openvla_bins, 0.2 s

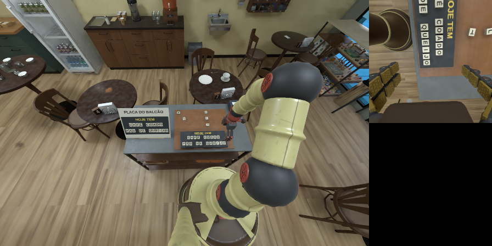R 305 69 946, 0 51 86, -2 -86 51, 132. Base. Head -2 59. Camera 1070, 0 -51 -86

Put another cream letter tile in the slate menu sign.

done
